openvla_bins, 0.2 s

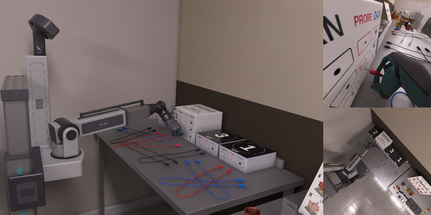R 121 184 2009, 36 81 46, 45 28 -85, 0, tips 17 36 104, 20 59 104, 7 32 70, -8 29 64, -17 31 56. Base. Camera 683, 3 -97 -24

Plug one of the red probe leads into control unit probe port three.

131 128 129 128 128 128 0 129 128 128 128 128 128 128 128 128 128 128 128 128 128 128 128 128 128
